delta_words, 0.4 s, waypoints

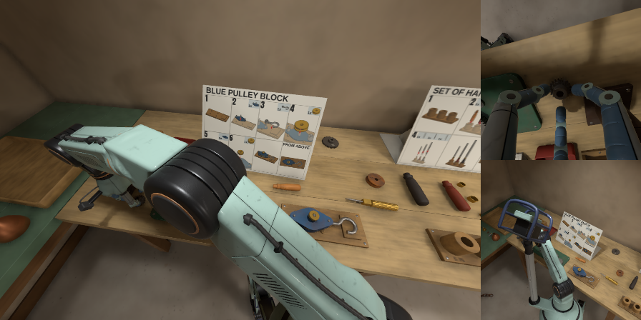R -360 519 259, 1 100 0, -62 0 78, 40, tips 0 -28 147, 24 14 146, -24 14 146. Base. Camera 557, 0 78 63, 100 0 0

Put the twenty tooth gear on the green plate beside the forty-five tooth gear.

R down 11 tipaway 0 open 1i500500500m500499500 B500500500
